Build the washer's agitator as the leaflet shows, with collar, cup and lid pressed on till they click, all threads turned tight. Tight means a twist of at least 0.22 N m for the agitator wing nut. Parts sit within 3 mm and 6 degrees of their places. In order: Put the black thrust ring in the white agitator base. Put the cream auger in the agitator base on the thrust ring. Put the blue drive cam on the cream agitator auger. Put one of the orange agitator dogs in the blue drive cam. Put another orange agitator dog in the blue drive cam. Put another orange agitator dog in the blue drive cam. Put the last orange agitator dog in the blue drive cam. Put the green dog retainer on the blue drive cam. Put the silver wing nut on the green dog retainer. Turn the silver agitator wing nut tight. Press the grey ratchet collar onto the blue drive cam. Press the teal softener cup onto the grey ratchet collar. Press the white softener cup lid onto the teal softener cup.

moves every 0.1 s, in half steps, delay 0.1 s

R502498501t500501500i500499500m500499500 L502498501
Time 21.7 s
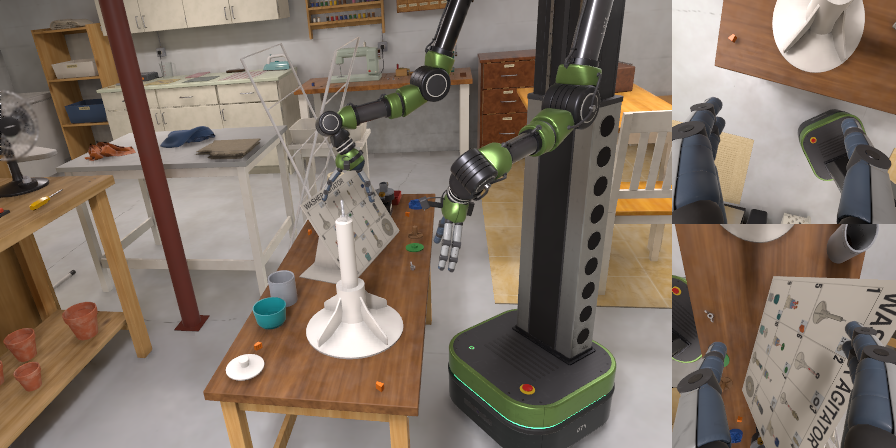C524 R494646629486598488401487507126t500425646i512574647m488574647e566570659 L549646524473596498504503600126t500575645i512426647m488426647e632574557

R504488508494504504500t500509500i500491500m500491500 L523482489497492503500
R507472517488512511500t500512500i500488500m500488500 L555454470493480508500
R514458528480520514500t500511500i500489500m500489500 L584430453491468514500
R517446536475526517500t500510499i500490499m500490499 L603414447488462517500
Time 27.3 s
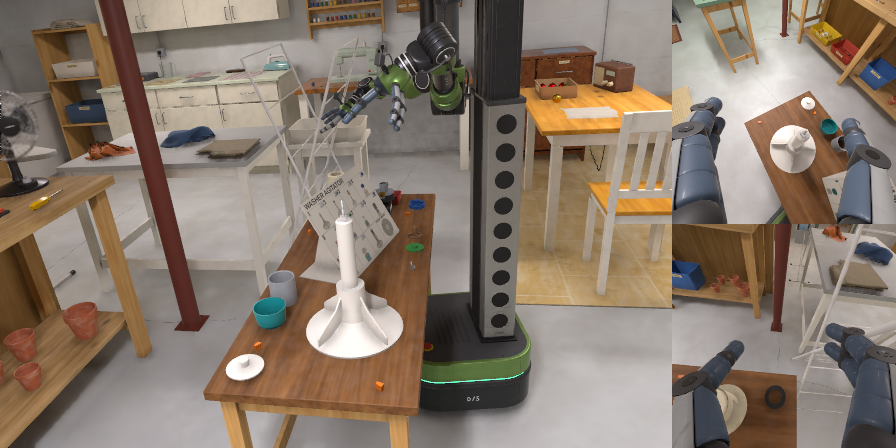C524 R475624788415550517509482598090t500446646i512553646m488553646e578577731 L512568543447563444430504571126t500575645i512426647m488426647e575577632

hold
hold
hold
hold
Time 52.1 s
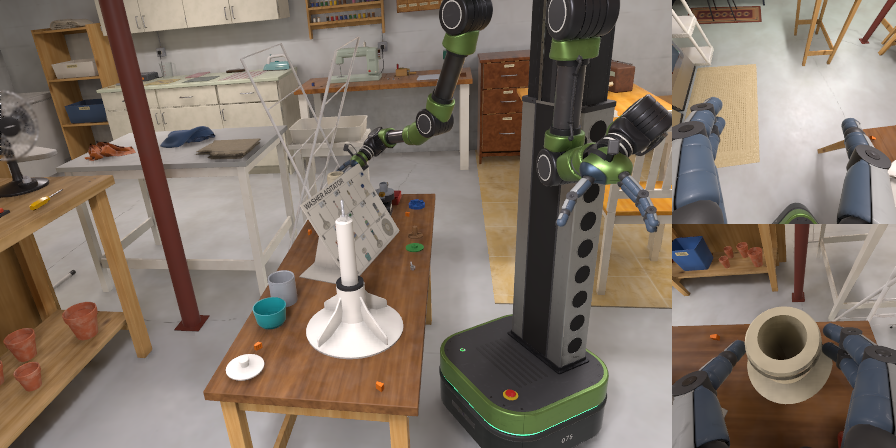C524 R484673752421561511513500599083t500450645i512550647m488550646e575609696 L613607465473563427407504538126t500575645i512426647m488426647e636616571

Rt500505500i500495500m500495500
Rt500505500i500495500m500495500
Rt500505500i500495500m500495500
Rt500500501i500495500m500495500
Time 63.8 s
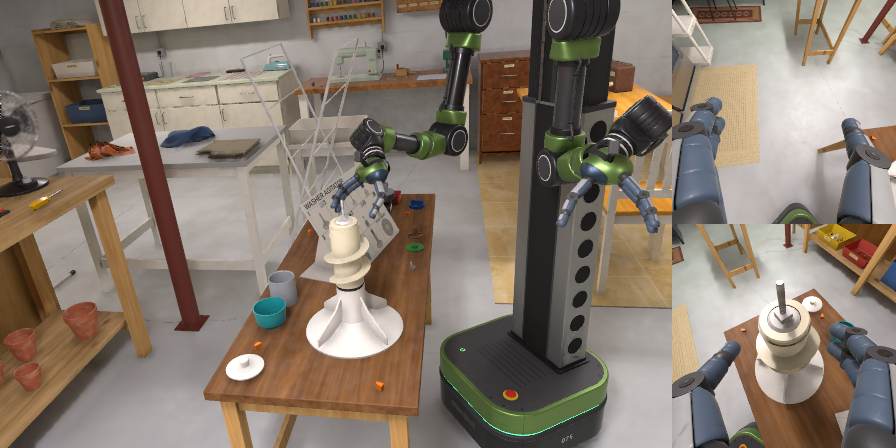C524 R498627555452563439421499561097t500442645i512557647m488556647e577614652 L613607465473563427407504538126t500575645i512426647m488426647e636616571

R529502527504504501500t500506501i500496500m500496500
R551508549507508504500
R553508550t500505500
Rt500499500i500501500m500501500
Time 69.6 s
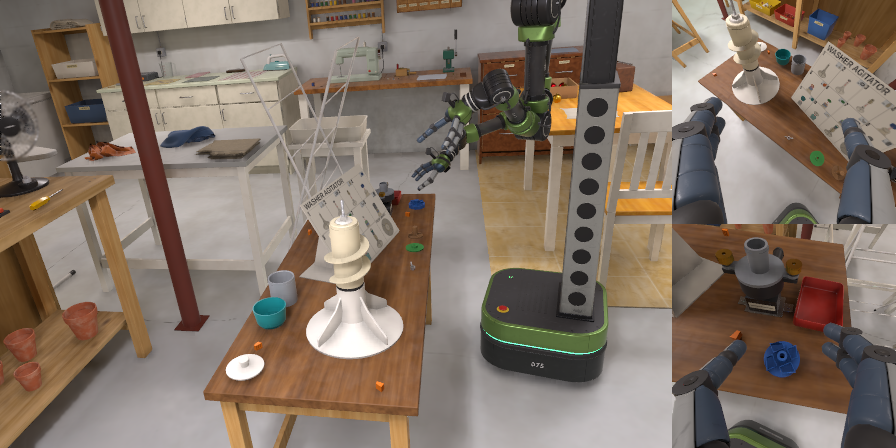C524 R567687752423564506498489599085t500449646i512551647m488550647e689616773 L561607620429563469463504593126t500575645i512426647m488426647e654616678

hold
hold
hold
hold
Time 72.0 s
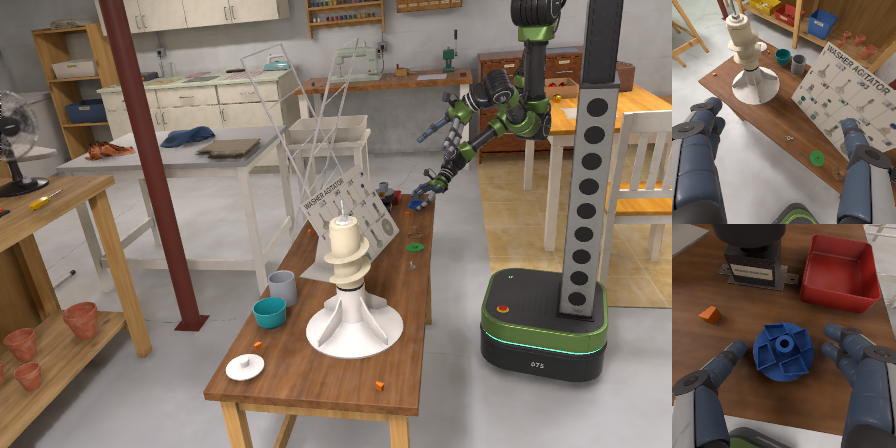C524 R564707753423564506499489599085t500449646i512551647m488550647e673614771 L561607620429563469463504593126t500575645i512426647m488426647e654616678

Rt500508500m500491500
Rt500514500m500477500
Rm500479501
Rm500481500
Rt500509499m500480499
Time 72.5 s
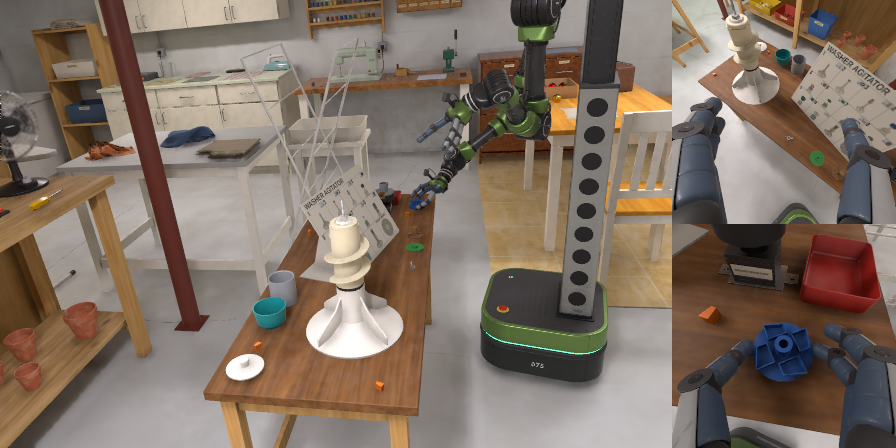C524 R564707753423564506499489599069t500458646i512551647m488537648e673614771 L561607620429563469463504593126t500575645i512426647m488426647e654616678

Rt500513498m500479498
Rt500518497
Rt500523495
Rt500526494
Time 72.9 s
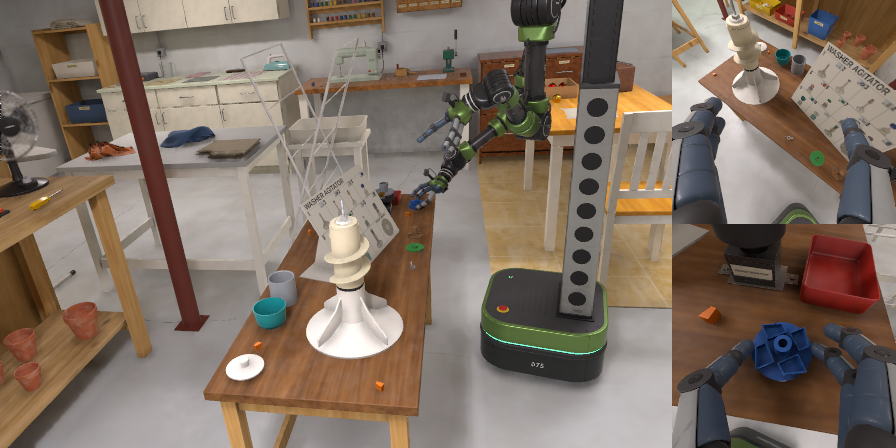C524 R564707753423564506499489599068t500458646i512551647m488536649e673614771 L561607620429563469463504593126t500575645i512426647m488426647e654616678

R502500501500500500500t500527494
hold
hold
hold
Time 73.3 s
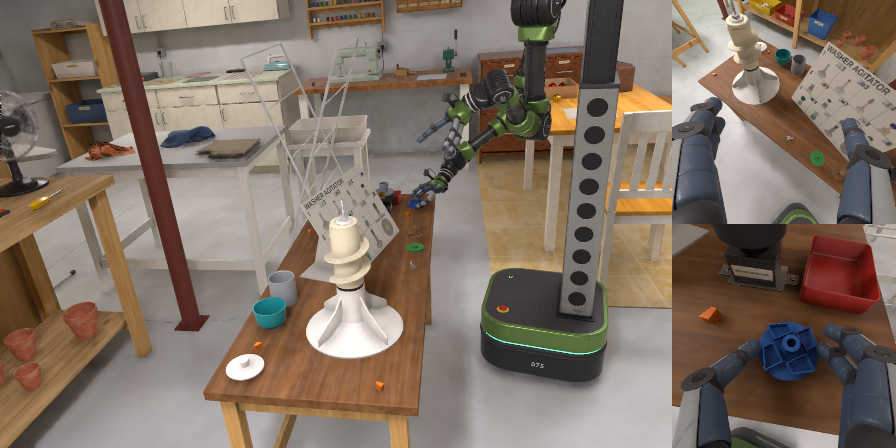C524 R564707752423564507499488599064t500467644i512551647m488544650e673614771 L561607620429563469463504593126t500575645i512426647m488426647e654616678

R503474499
R503444492500496500500
R501406484502490501500
R504380476502486501500
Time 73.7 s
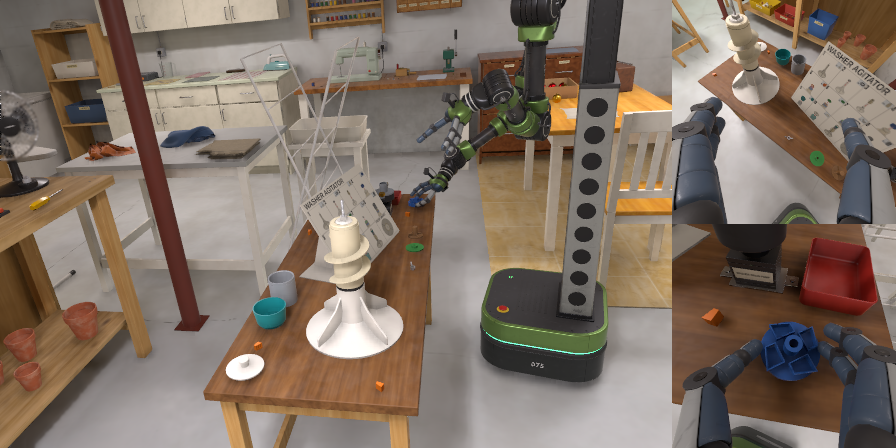C524 R564704752423564506499488599063t500468644i512551647m488545650e676615772 L561607620429563469463504593126t500575645i512426647m488426647e654616678

R506364470502482501500
R505358468502480501500
R505358466502480501500
R503358465504480501500
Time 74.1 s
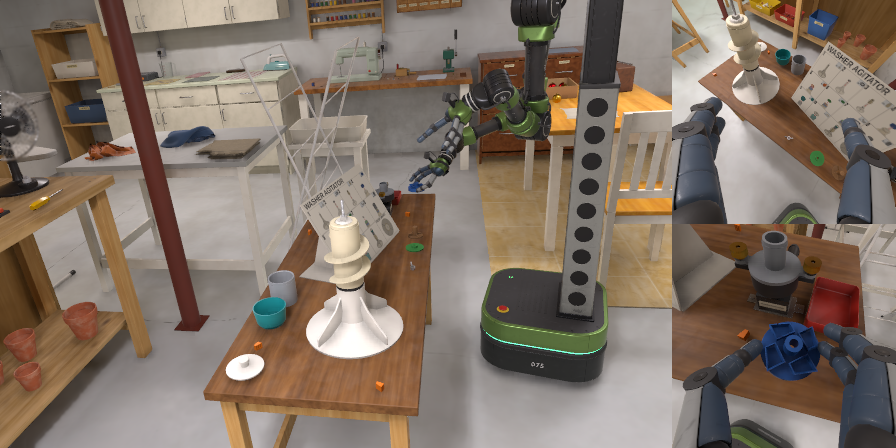C524 R565685748423564500490488599063t500468644i512551647m488545650e686616772 L561607620429563469463504593126t500575645i512426647m488426647e654616678

R505358466504480501500
R505356466502478501500
R507356467502478501500
R508356465502478501500
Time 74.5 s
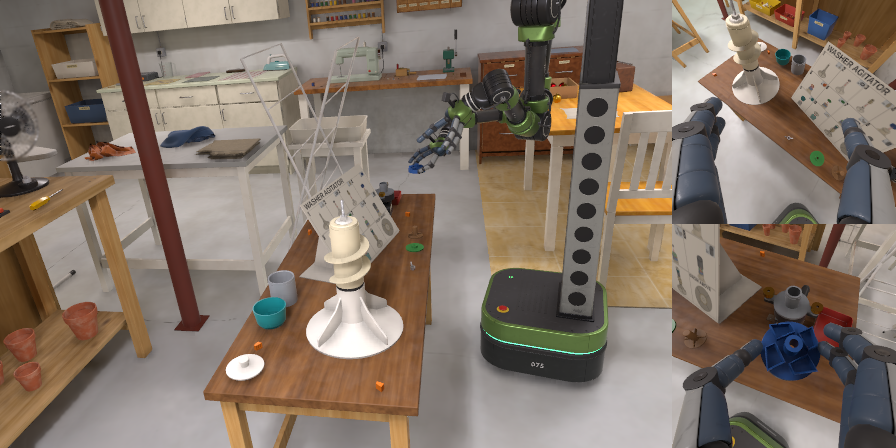C524 R565663742423564493479486597063t500468644i512551647m488545650e690616773 L561607620429563469463504593126t500575645i512426647m488426647e654616678

R506356464502480501500
R506358464502480501500
R505358466502480501500
R505358466504480501500
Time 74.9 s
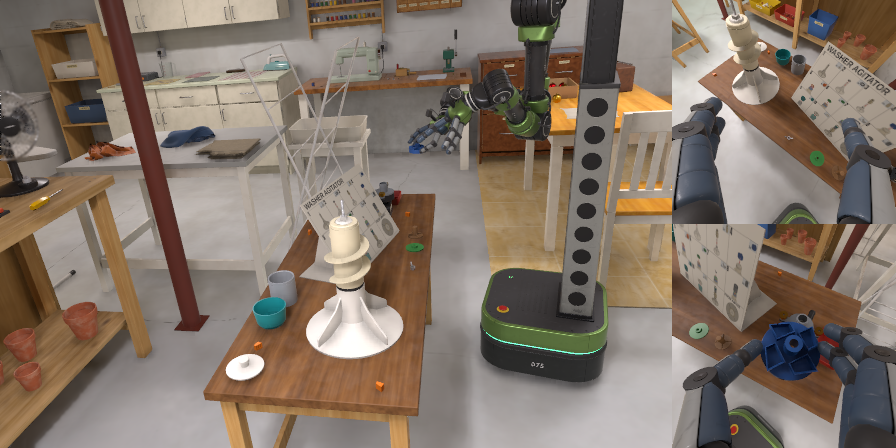C524 R566640736424564484468485594063t500468644i512551647m488545650e687616772 L561607620429563469463504593126t500575645i512426647m488426647e654616678

R505356466504480501500
R507364467502480501500
R506398477
R505442487500490500500
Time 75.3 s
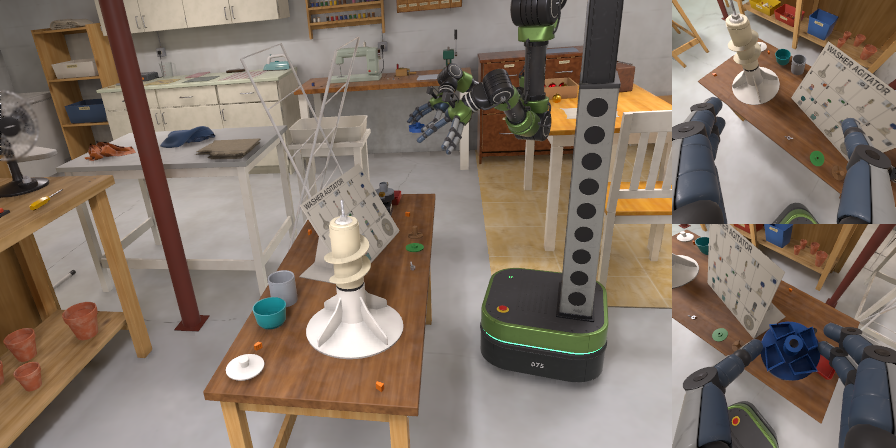C524 R566618731426564478458483589063t500468644i512551647m488545650e678615771 L561607620429563469463504593126t500575645i512426647m488426647e654616678

R504476495
R504492499500498500500
hold
hold
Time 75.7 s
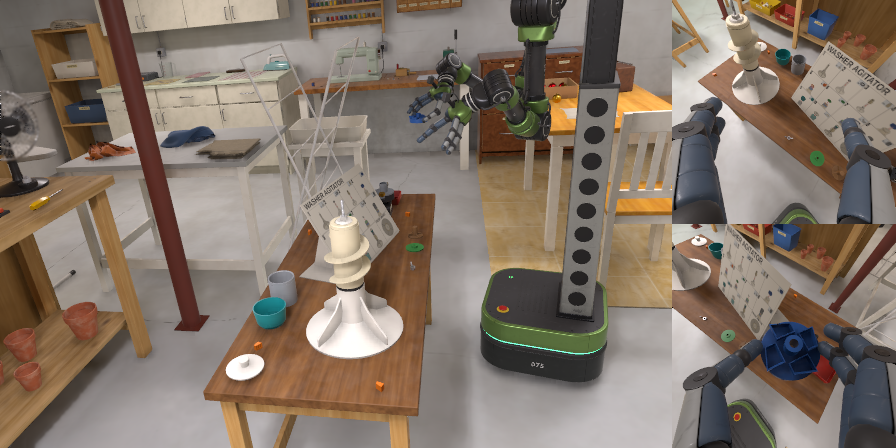C524 R567611729427564475455483588063t500468644i512551647m488545650e674614770 L561607620429563469463504593126t500575645i512426647m488426647e654616678

hold
B503504503
B507511509
B512519516
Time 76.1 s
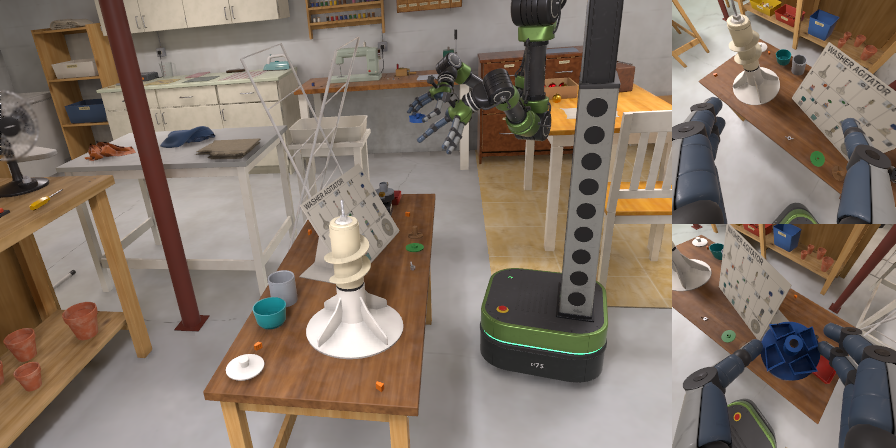C524 R566611728427563474454483587063t500468644i512551647m488545650e674614770 L561606619429563468462504593126t500575645i512426647m488426647e653616677

B516526522
B521534528
B525541534
B529546539
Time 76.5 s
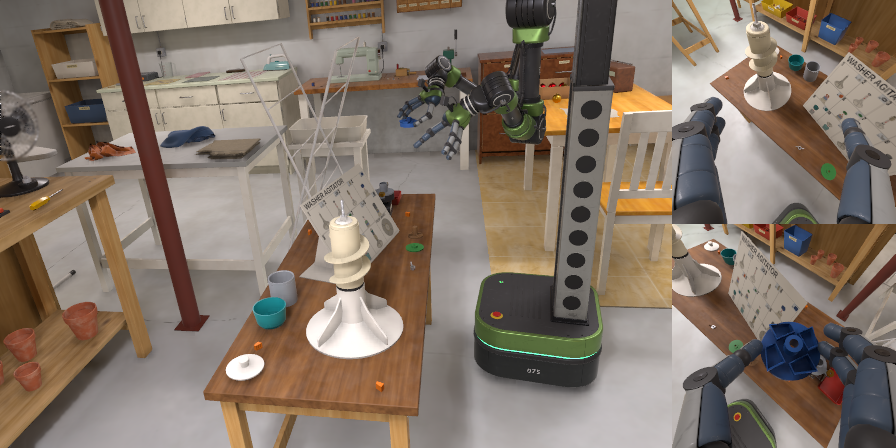C524 R554611711429563469448483584063t500468644i512551647m488545650e661614762 L557606602431563464456504590126t500575645i512426647m488426647e646616668

B531551543
B533555547
B535559549
B537561551
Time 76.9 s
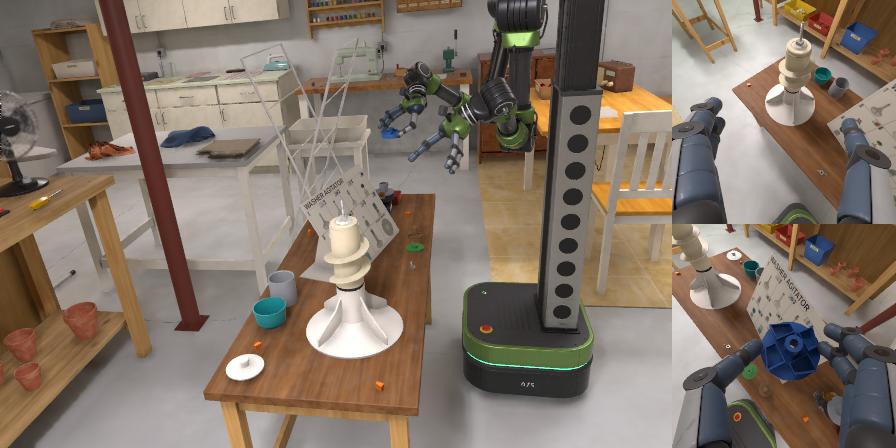C524 R535611679434564460438483577063t500468644i512551647m488545650e635614743 L551607571437563455445504583126t500575645i512426647m488426647e632616649

B537563552
B537562553
B536561551
B535559549
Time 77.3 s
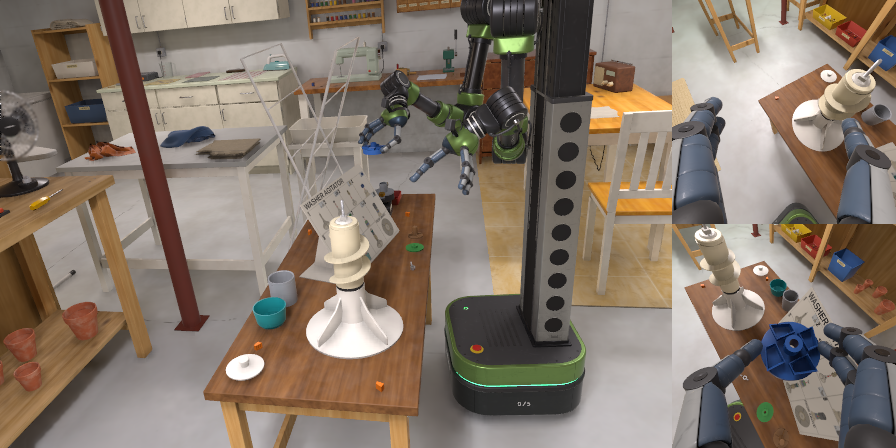C524 R518611637441564451427483566063t500468644i512551647m488545650e608614717 L550607533444563446433504574126t500575645i512426647m488426647e619616623

B534556547
B532552544
B528547540
B525541534
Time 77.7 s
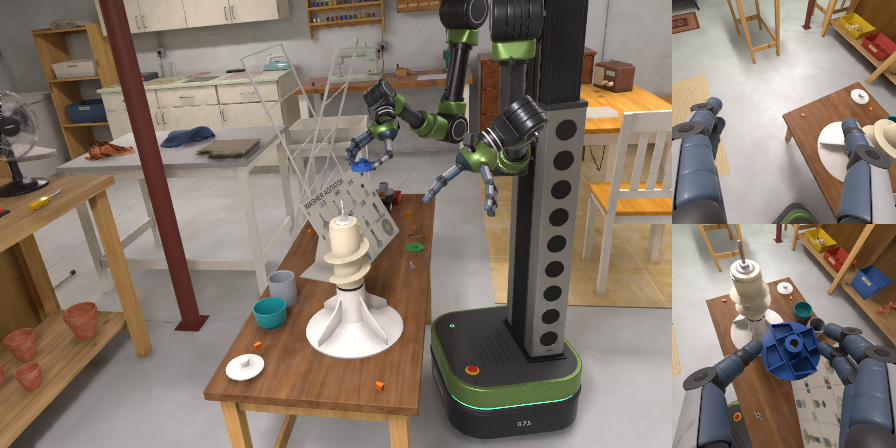C524 R508611599448564444419483556063t500468644i512551647m488545650e586614689 L554607500452563439424504565126t500575645i512426647m488426647e610616597

B521534529
B517527523
B512519517
B508512510
